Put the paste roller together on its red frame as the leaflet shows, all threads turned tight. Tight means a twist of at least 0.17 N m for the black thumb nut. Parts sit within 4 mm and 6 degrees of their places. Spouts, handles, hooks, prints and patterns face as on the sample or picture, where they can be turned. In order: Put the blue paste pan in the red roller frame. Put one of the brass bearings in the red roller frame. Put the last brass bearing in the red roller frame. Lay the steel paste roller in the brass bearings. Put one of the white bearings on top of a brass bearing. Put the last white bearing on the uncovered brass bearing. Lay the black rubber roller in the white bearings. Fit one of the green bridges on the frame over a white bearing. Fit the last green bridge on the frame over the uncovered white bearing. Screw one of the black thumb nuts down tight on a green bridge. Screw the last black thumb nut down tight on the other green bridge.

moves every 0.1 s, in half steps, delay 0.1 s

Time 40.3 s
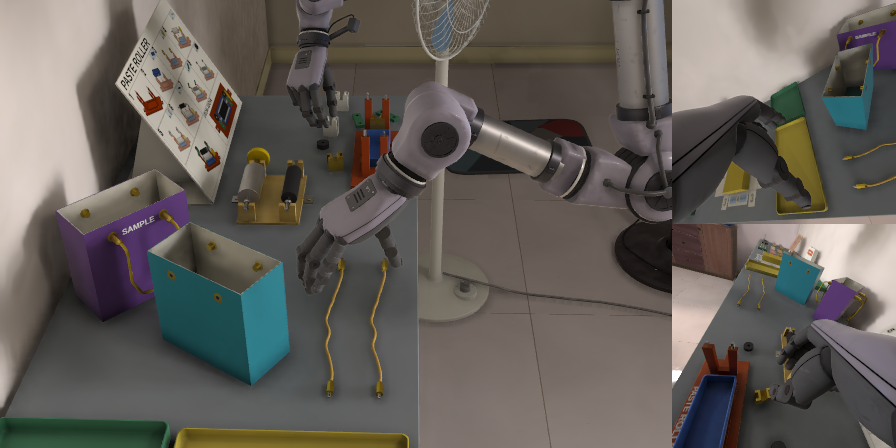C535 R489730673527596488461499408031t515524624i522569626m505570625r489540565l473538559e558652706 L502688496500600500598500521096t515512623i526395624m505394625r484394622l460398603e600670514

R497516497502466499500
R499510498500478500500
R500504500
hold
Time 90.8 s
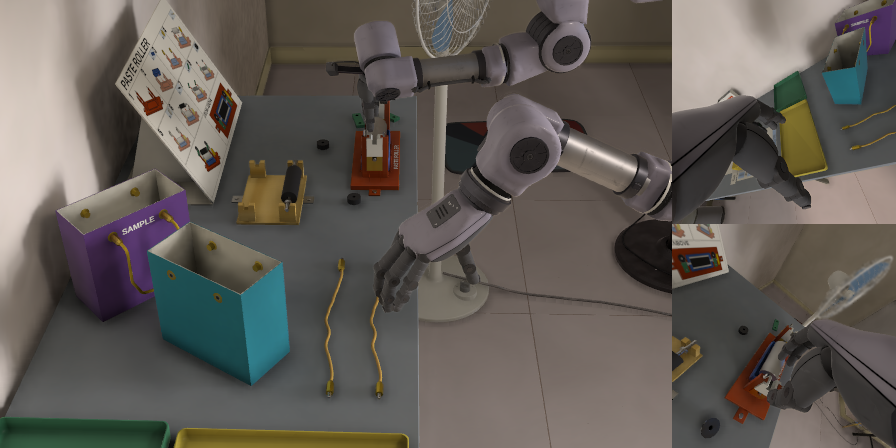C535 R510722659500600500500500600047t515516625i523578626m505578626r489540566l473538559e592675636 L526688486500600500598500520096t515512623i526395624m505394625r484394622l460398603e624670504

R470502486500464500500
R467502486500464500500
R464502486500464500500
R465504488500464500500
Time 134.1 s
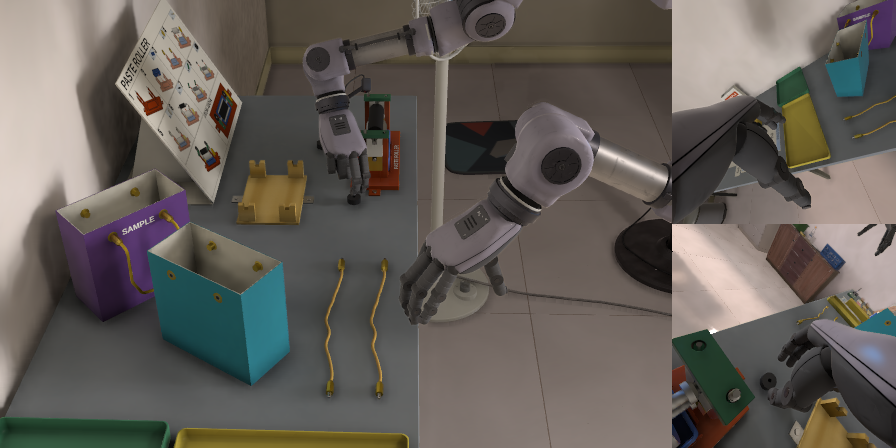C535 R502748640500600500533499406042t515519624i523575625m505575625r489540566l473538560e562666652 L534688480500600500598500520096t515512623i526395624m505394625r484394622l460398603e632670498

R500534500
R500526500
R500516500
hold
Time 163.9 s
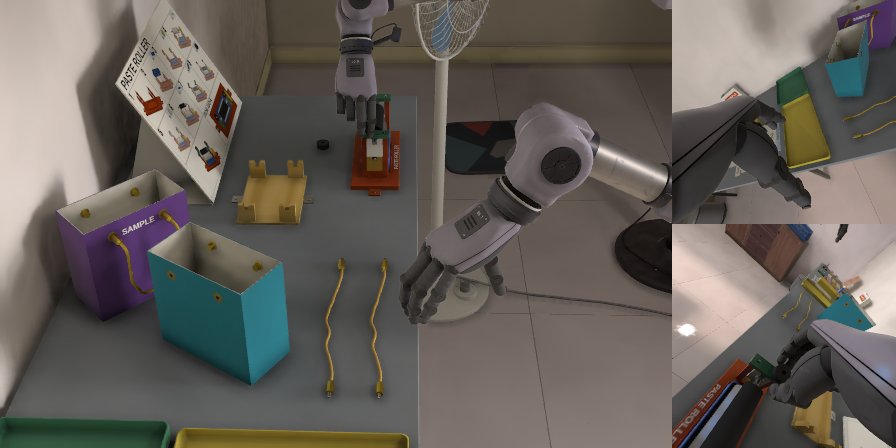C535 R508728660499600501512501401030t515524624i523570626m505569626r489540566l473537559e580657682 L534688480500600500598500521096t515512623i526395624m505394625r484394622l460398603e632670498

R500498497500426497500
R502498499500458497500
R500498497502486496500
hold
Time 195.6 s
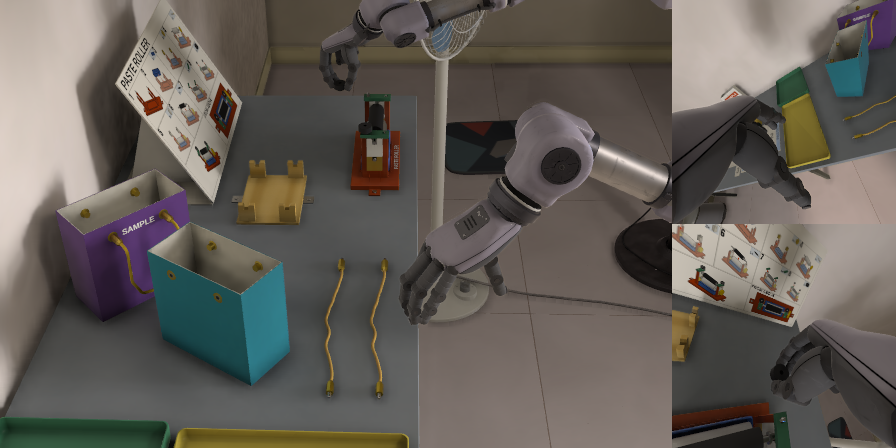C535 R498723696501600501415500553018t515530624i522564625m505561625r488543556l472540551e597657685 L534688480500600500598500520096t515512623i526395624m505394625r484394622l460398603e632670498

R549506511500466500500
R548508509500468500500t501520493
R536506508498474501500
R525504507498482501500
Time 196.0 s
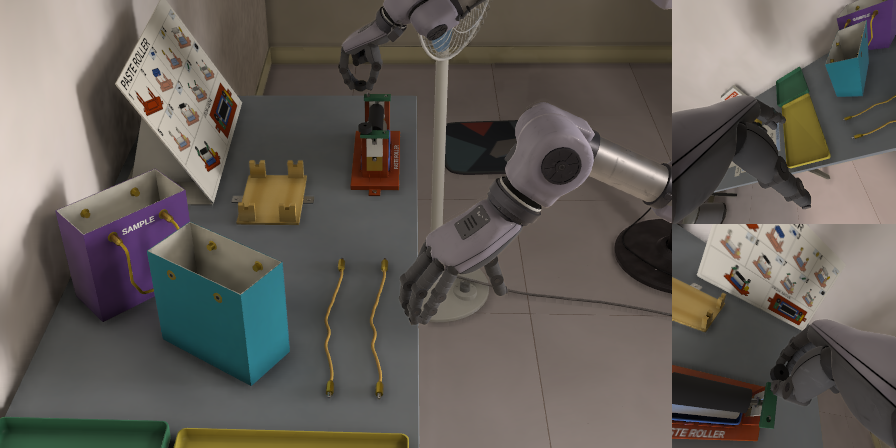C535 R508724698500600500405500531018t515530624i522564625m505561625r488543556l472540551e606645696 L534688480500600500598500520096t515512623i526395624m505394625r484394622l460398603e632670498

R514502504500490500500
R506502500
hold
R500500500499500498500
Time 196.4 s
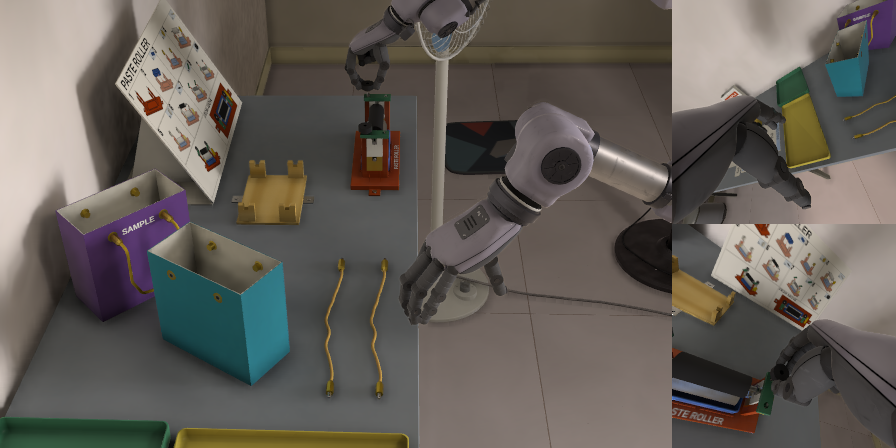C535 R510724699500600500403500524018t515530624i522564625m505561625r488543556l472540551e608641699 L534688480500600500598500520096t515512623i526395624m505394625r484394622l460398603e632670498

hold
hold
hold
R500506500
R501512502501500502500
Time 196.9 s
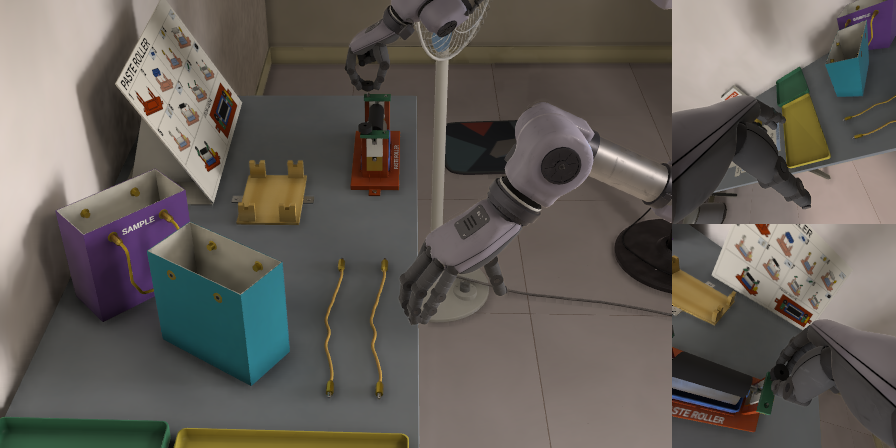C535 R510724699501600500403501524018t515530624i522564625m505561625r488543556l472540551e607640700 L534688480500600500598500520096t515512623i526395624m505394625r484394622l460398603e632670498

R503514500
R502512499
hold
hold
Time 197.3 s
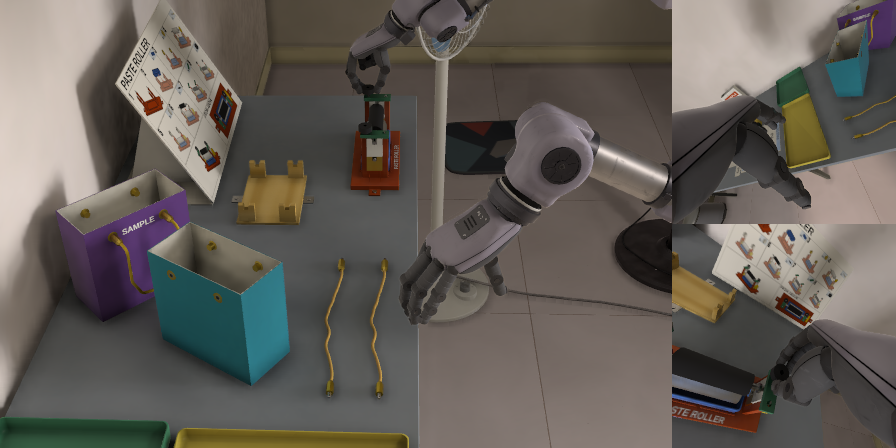C535 R511727699500600500403500524018t514530624i522564625m505561625r488543556l472540551e608643697 L534688480500600500598500520096t515512623i526395624m505394625r484394622l460398603e632670498

hold
R502502499500528500500
R502502499500556500500
R502502499500578500500
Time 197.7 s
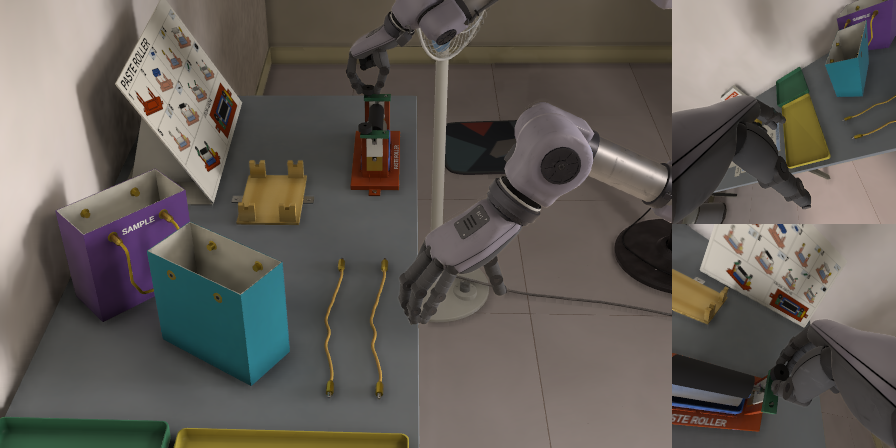C535 R511727699500600500407500538018t514530624i522564625m505561625r488543556l472540551e608645696 L534688481500600500598500521096t515512623i526395624m505394625r484394622l460398603e632670498

R502500499500594500500
R502500499500602500500t502519494i499489497
R502502499500600500500
R500500497502600499500
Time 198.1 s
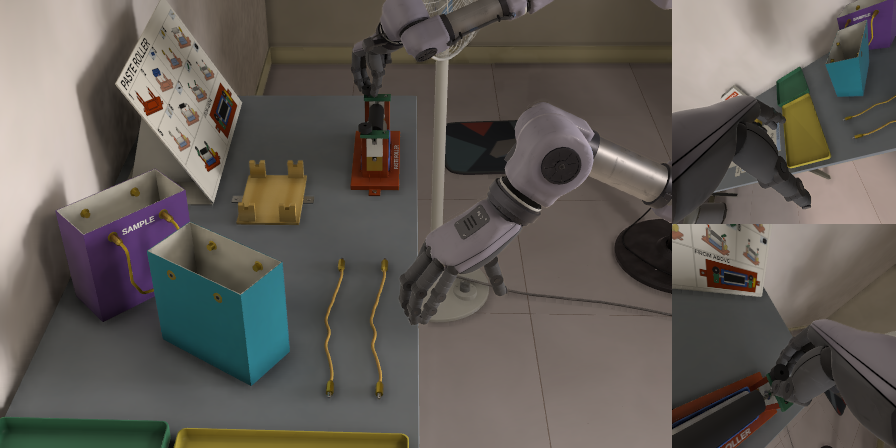C535 R511727699499600500453500588018t514530624i522564625m505561625r488543556l472540551e605658682 L534688480500600500598500521096t515512623i526395624m505394625r484394622l460398603e632670498

R500500497502602499500
R499502498500600497500
R499502498499600498500
R499500498500602500500
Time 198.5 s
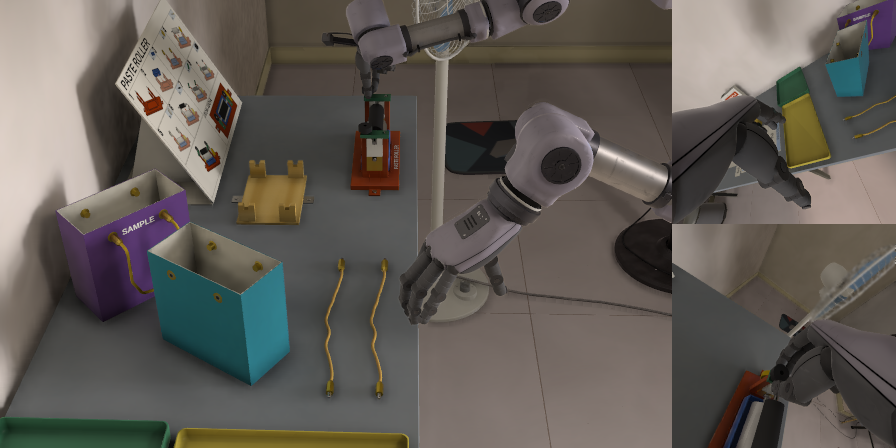C535 R511727698499600500526500597018t514530624i522564625m505561625r488543556l472540551e588666669 L534688480500600500598500521096t515512623i526395624m505394625r484394622l460398603e632670498

R499500498502598499500
R499502498500588497500i499489496m500491497
R499500498499568498500
R500500500499540498500
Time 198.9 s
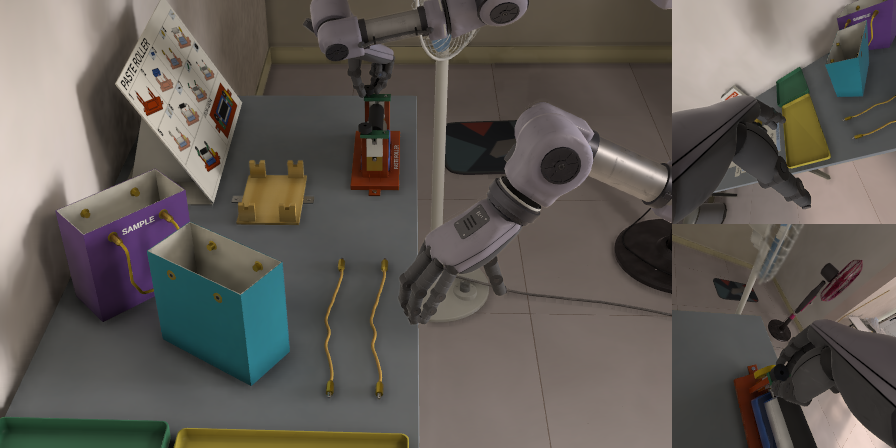C535 R510727698500600501581500559018t514530624i522564625m505561625r488543556l472540551e570665665 L534688480500600500598500520096t515512623i526395624m505394625r484394622l460398603e632670498

hold
hold
hold
R500500500500498500500t501510497i500495498m500496498
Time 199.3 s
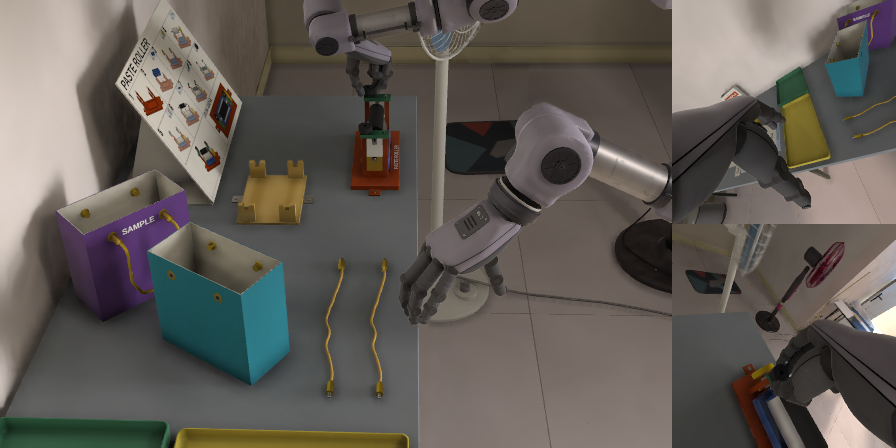C535 R510727698500600500587500549018t514530624i522564625m505561626r488543556l472540551e565663665 L534688480500600500598500520096t515512623i526395624m505394625r484394622l460398603e632670498

R500500500500496500500t500501500i500500501m500499500
R500502500500496500500t500499500i500501500m500501500
R498502501500494500500
R498502501500488500500t500500499i500501500m500501500
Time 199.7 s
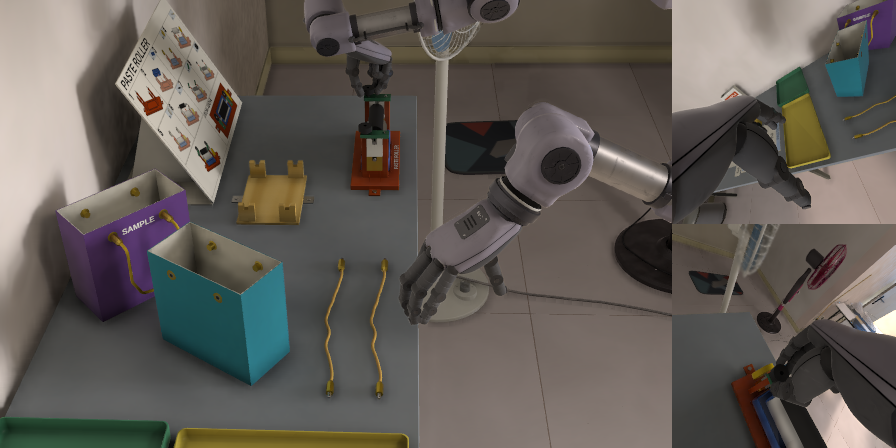C535 R510727698501600500586499552021t514528624i522565625m505562626r488543556l472540551e566663665 L534688480500600500598500520096t515512623i526395624m505394625r484394622l460398603e632670498

R498500501500478500500t500499500i500501500m500501500
R498500501500446503500t500495500i500505500m500505500r500500501
R500502503498414501500m500509500r500498505l500499504
R501502502500400500500t500498500m500508499r500499505
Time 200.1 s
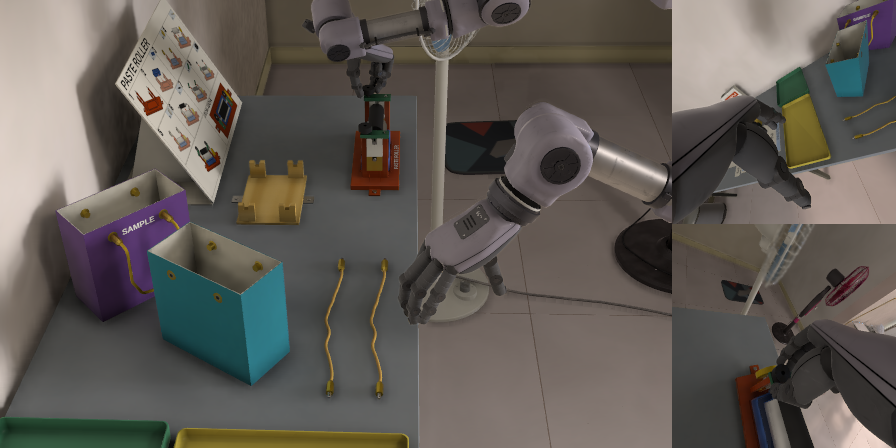C535 R510727698500600500566500575028t514525624i522568625m505566626r488542556l472540551e571665665 L534688480500600500598500520096t515512623i526395624m505394625r484394622l460398603e632670498

R500500500501398502500i500501500m500503499r500499505l500499505
R500500500501396502500t501501500i500499500m500499500r500499505l500499504
R501500502500398500500r500499505l500499504
R500498500500398500500
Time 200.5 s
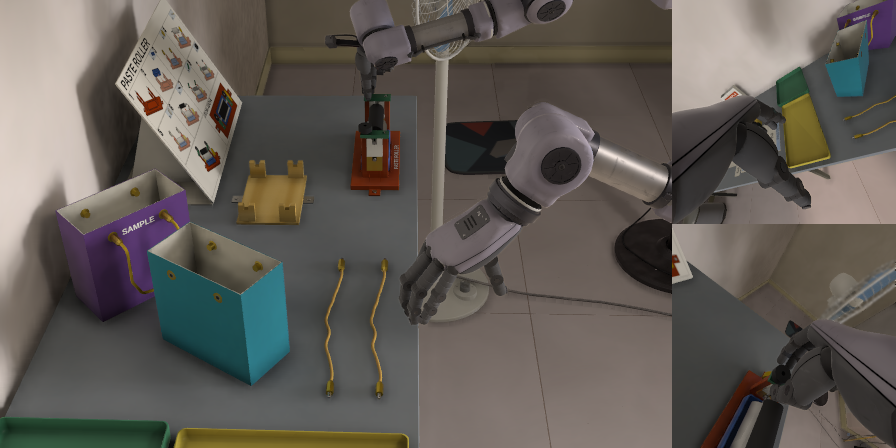C535 R510727699501600500496500600031t515524624i523570625m505571625r489540563l473538557e590666670 L534688480500600500598500520096t515512623i526395624m505394625r484394622l460398603e632670498

R500500500498396501500
R502500499498398501500
R500500500498396501500
R500500500498396501500
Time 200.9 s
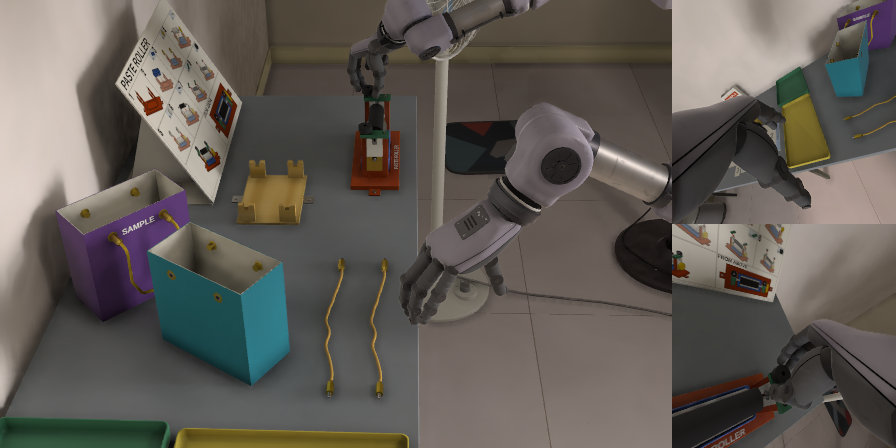C535 R510727698501600501427500568031t515524624i522569625m505570625r489540566l473538559e606656684 L534688480500600500598500520096t515512623i526395624m505394625r484394622l460398603e632670498

R500498500498402501500
R501498502497416500500
R500498503497430500500
R500500503498438501500
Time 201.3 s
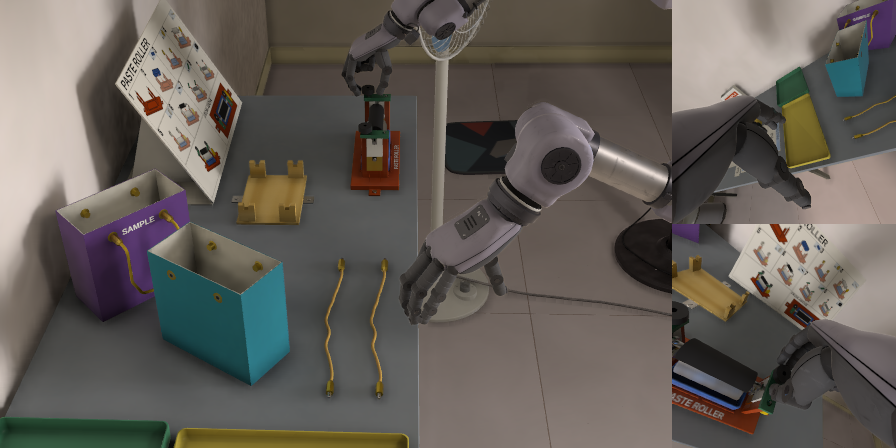C535 R511727698501600501400501505031t515524624i522569625m505570625r489540566l473538559e607642698 L534688480500600500598500520096t515512623i526395624m505394625r484394622l460398603e632670498

R500500503498442501500
R500500503499442498500
R500498503500444497500
R500498500499444498500
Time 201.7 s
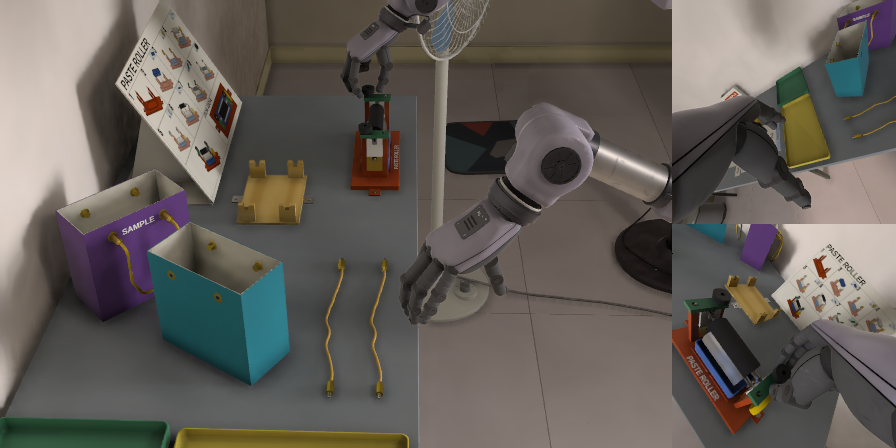C535 R511727699500600501407500462031t515524624i522569625m505570625r489540566l473538559e600633705 L534688480500600500598500520096t515512623i526395624m505394625r484394622l460398603e632670498

R500500500499438498500
R499498498500430500500
R499496498500422500500
R500498500499410498500
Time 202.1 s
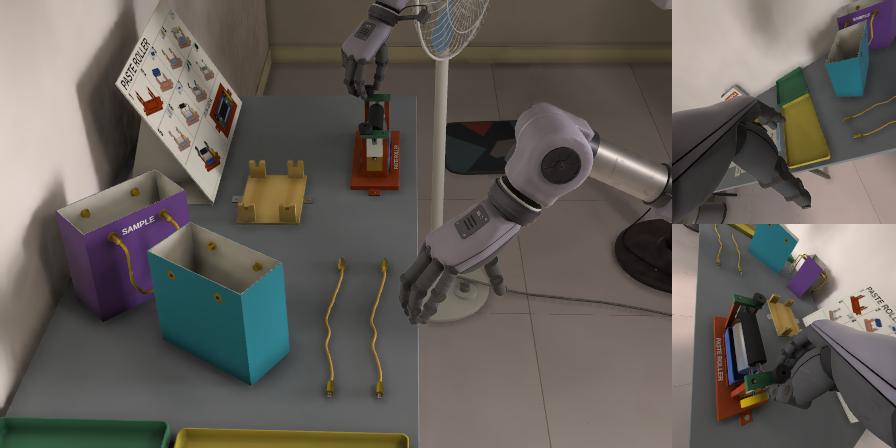C535 R511727699499600501436500423030t515524624i522569625m505570625r489540566l473538559e590631707 L534688480500600500598500520096t515512623i526395624m505394625r484394622l460398603e632670498

R500500500500402497500
R499500498500396497500
R500500500500396497500
R502500499502396496500
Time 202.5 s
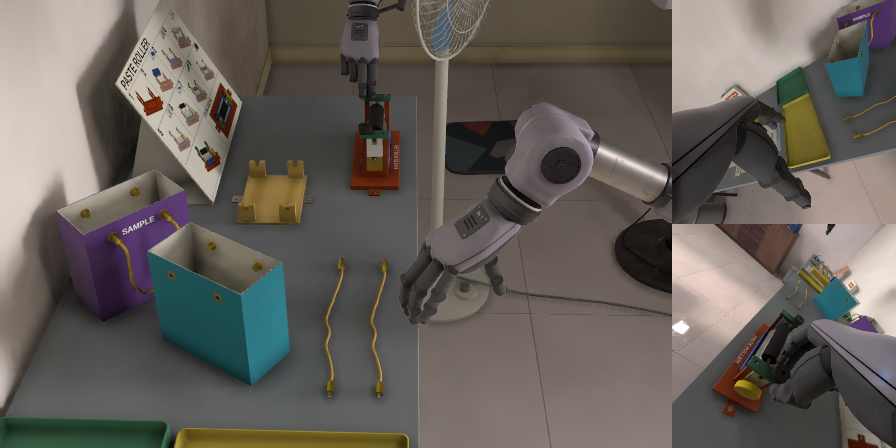C535 R510727699498600500503500400030t515524624i522569625m505570625r489540566l473538559e576642696 L534688480500600500598500521096t515512623i526395624m505394625r484394622l460398603e632670498

R502500499502400496500
R502498499502414496500
R500498500503436495500
R501498502505464496500
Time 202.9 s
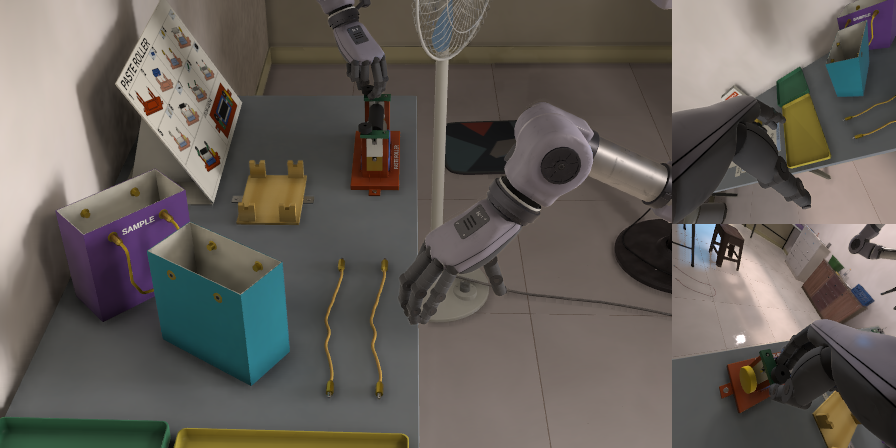C535 R510727699498600499566500425030t515524624i522569625m505570625r489540566l473538559e558649682 L534688480500600500598500521096t515512623i526395624m505394625r484394622l460398603e632670498

hold
hold
hold
R500500500499502498500t500501500i500498500m500497500
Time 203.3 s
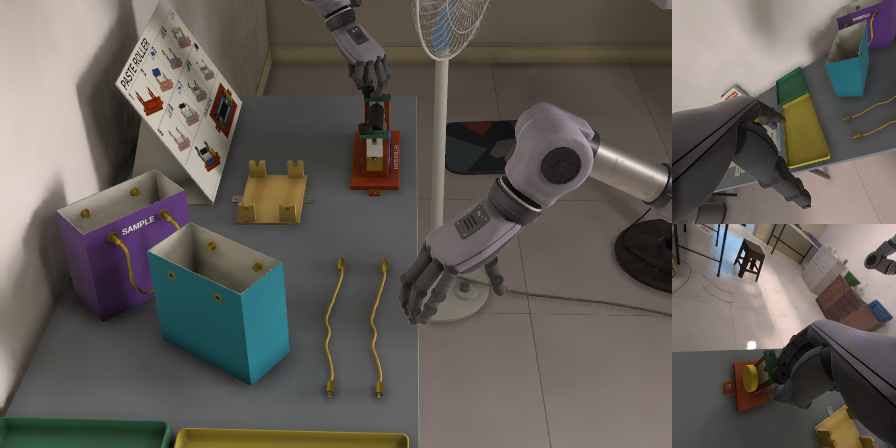C535 R510727699500600500573501431030t515524624i522569625m505570625r489540566l473538559e556650679 L534688480500600500598500520096t515512623i526395624m505394625r484394622l460398603e632670498

R500502500499504498500t500504500i500495500m500495500
R500500500502506499500m500495500
R500500500502506499500t500504500i500495500m500495500
R501500502500510500500t500499500i500495500m500495500
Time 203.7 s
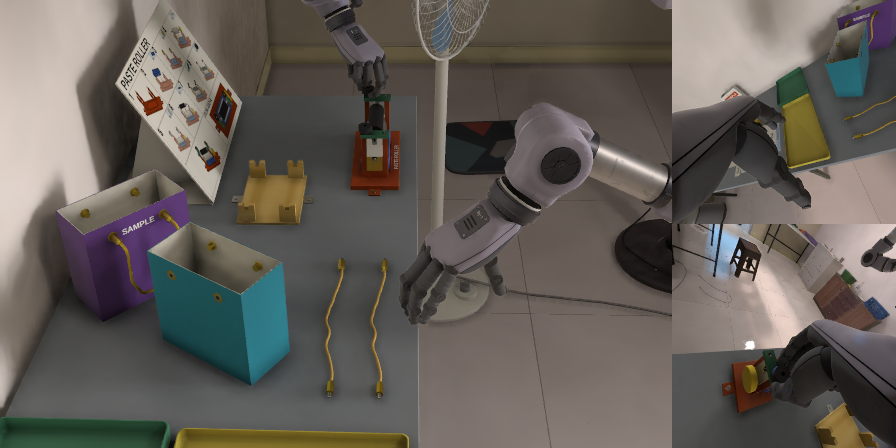C535 R511727699501600500570500429023t515527624i522565625m505565625r489540566l473538559e555649679 L534688480500600500598500520096t515512623i526395624m505394625r484394622l460398603e632670498

R500500500500522500500i500495500m500495500
R502502499500554500500t500505499i500498499m500498499
R500502500501584502500t501514497i500495498m500495497r500500498l500500498
R500500503501600502500t502521494i499492497m500492496r500500497
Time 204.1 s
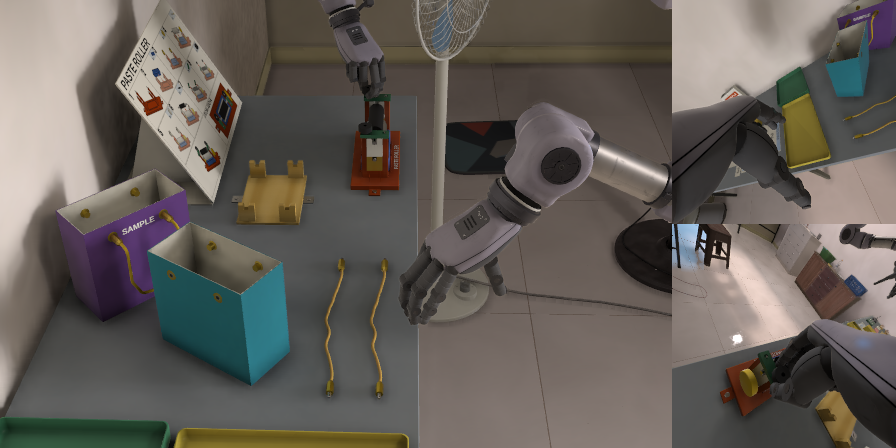C535 R511727698501600501546500411021t515527624i522562625m505562626r489540566l473538559e559648683 L534688480500600500598500520096t515512623i526395624m505394625r484394622l460398603e632670498

R500500500498604501500t502520494i499490497m500490496r500500497l500500497
R500500500498602501500t502520494i499489496m500488495r500500497
R500500500498604501500r500500497l500500498
R500500500500604503500r500500497l500500498
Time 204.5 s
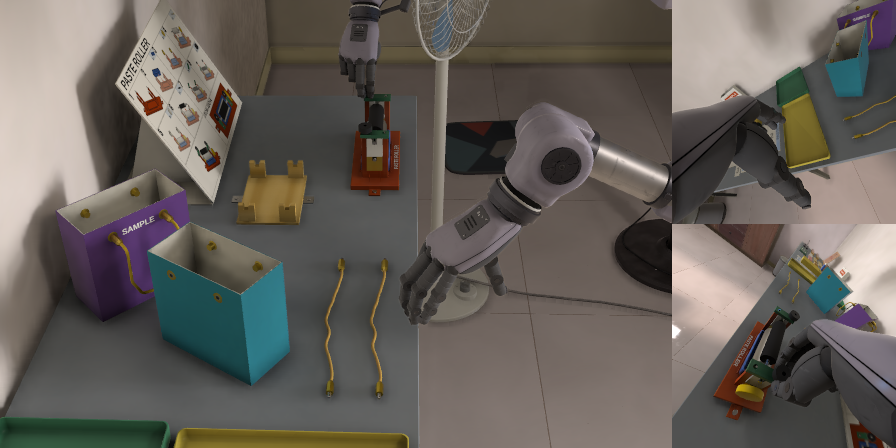C535 R511728698501600501473501404018t515529624i522562625m505562625r489540562l473538556e577642698 L534688480500600500598500520096t515512623i526395624m505394625r484394622l460398603e632670498

R501500502501600502500r500501497l500500498
R501500502501584502500
R501500502500566503500i499489497r500501497l500501498
R501500502500558503500
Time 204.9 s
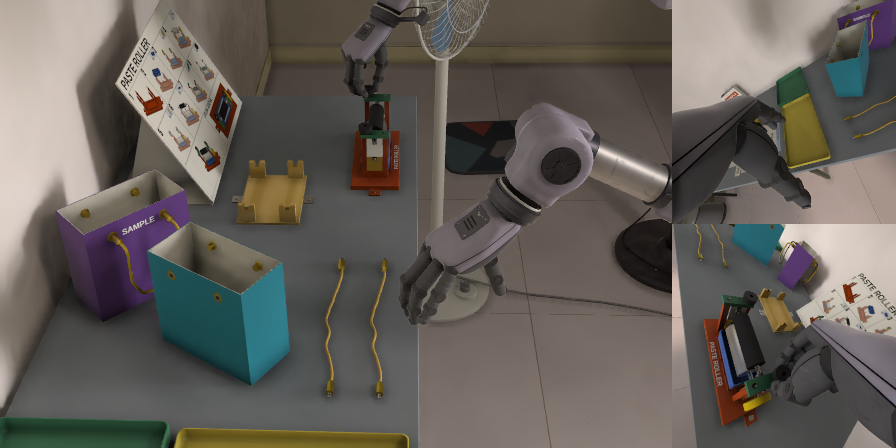C535 R510727698502600501418502442018t515529624i522562625m505563625r488541558l473538554e592631707 L534688480500600500598500520096t515512623i526395624m505394625r484394622l460398603e632670498

R501500502500558503500
R500500500501558502500r500501499l500501498
R500500500501558502500
R500500500501560502500
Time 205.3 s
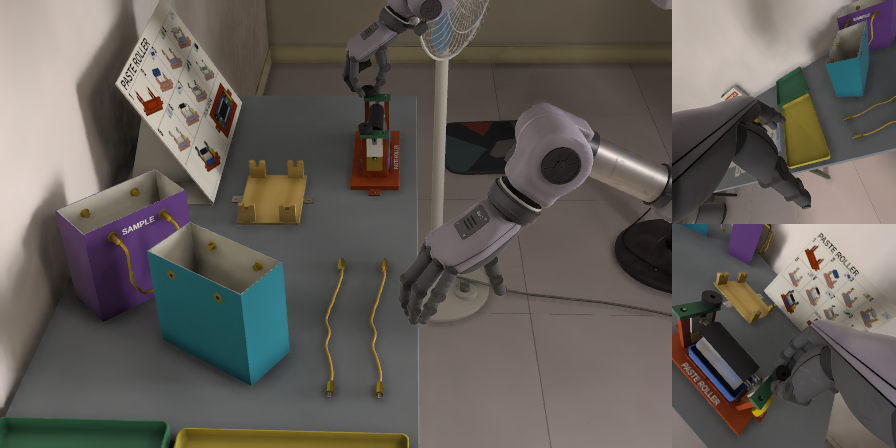C535 R510727698501600500402501482018t515529624i522562625m505563625r488542556l472539551e602635704 L534688480500600500598500520096t515512623i526395624m505394625r484394622l460398603e632670498

R500500500501572502500
R500502500501584502500
R501500502501594502500
R501500502503602500500
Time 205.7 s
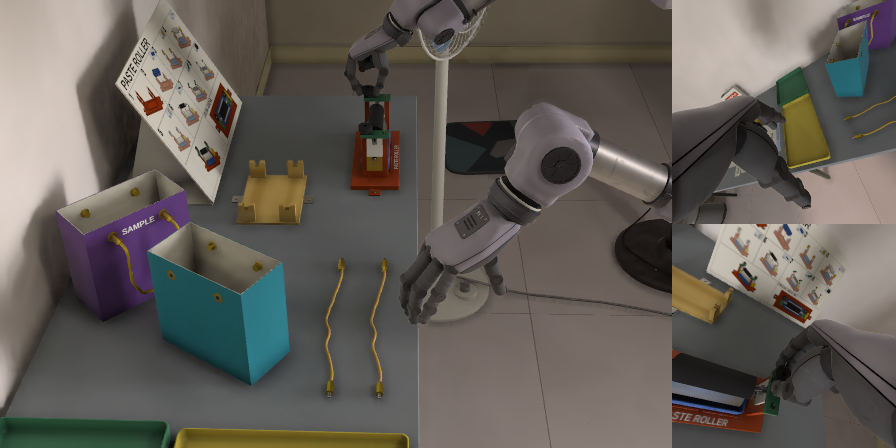C535 R510727698501600499407501537018t515529624i522562625m505563625r488542556l472540551e608645696 L534688480500600500598500520096t515512623i526395624m505394625r484394622l460398603e632670498

R501500502503602500500
R501500502502602499500
R501500502502602499500
R500500500502604499500
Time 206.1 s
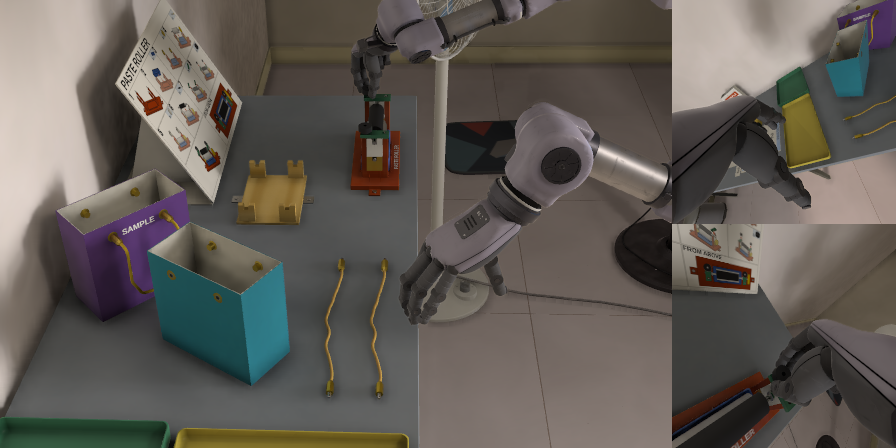C535 R510727698500600499460501592018t515529624i522562625m505562625r488542556l472540551e603660680 L534688480500600500598500521096t515512623i526395624m505394625r484394622l460398603e632670498

R501500502502604499500
R501500502502600499500
R502502499500600497500m500490496l500501500
R502500499500602497500
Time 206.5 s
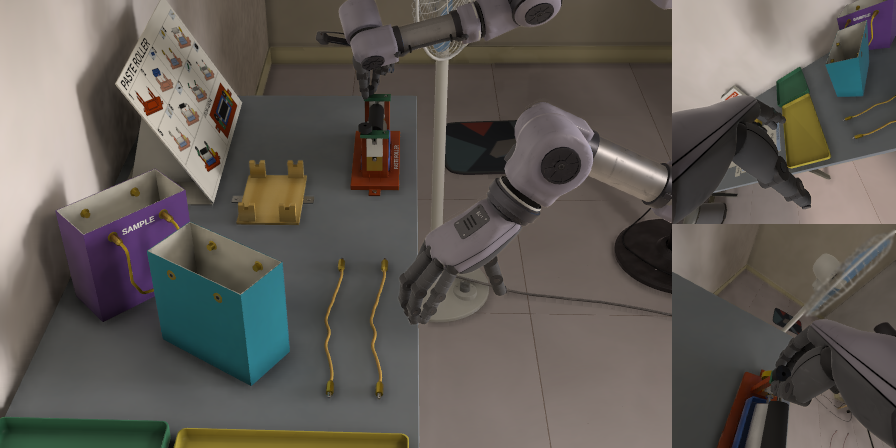C535 R510728699499600500536500593018t515529624i522562625m505562625r488542556l472540551e585667668 L534688480500600500598500521096t515512623i526395624m505394625r484394622l460398603e632670498

R502500499502592499500
R502500499502580499500
R502500499499554498500
R502500499499522498500
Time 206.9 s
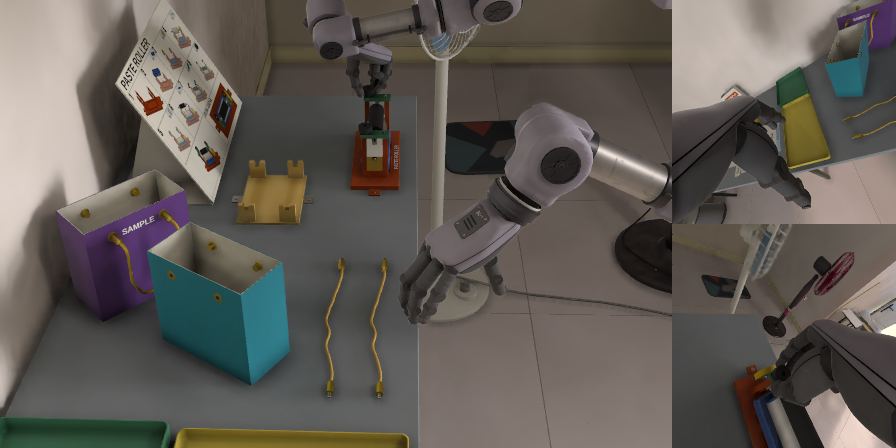C535 R510728699500600501585499553018t515529624i522562625m505563625r488542556l472541551e567664665 L534688481500600500598500520096t515512623i526395624m505394625r484394622l460398603e632670498

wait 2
Rt501519494
Rt500509497i500495498m500495498
R502500499500494500500t501500500i500501500m500500501
R502500499500492500500t500499500m500501500
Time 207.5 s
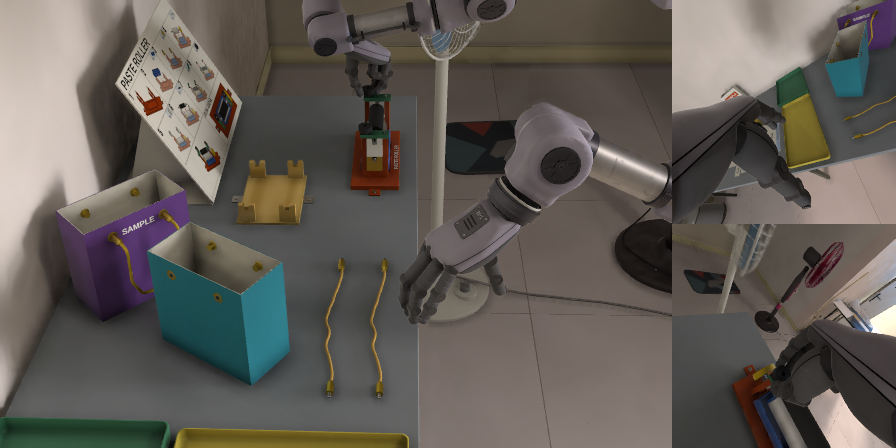C535 R510727699501600500587499549019t515528624i522562625m505563626r488542556l472541551e564662665 L534688480500600500598500520096t515512623i526395624m505394625r484394622l460398603e632670498

R500502500498492501500i500501500
R500502500498488501500t499500500m500501499
R500500500500476500500t499499500i500501500m500502500
R500500497500446500500t500495500i501506500m500506500r500500501l500500501
